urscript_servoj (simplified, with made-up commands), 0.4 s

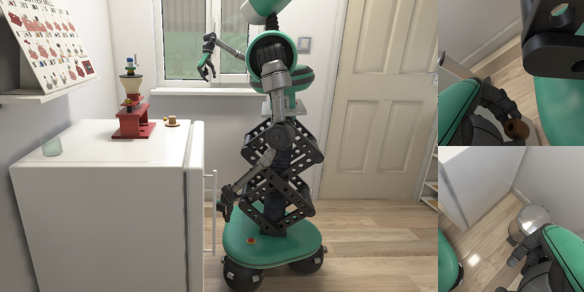R joints 44 68 -17 120 93 -103 20, 373 -271 1009, -48 1 -88, 79 43 -43, 17, tips 15 24 124, 15 70 125, 7 43 74, -10 41 66, -21 39 60. L joints -10 16 -14 60 77 -40 -114, 200 177 411, 0 -2 -100, -34 94 -2, 18, tips 15 -29 124, 24 -64 125, 6 -61 125, -10 -43 56, -22 -42 51. Torso joints 236. Base. Camera 56 1368 1219, 15 -93 -35, -99 -16 2
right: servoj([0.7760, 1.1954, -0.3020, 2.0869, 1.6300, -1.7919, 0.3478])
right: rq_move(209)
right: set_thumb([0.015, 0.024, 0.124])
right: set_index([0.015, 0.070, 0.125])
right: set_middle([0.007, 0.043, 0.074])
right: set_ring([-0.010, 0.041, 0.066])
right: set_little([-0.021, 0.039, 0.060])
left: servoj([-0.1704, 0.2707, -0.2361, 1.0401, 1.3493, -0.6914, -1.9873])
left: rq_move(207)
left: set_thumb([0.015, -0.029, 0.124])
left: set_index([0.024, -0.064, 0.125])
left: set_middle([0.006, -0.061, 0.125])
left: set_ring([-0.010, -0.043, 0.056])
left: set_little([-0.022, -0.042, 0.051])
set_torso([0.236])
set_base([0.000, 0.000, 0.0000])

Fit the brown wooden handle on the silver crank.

right: servoj([0.7770, 1.1950, -0.3020, 2.0860, 1.6303, -1.7924, 0.3474])
right: rq_move(210)
right: set_thumb([0.015, 0.025, 0.124])
left: servoj([-0.3874, 0.4325, -0.1479, 1.4518, 1.4813, -0.8780, -1.9412])
left: rq_move(245)
left: set_thumb([0.015, -0.043, 0.120])
left: set_index([0.022, -0.058, 0.124])
left: set_middle([0.006, -0.054, 0.123])
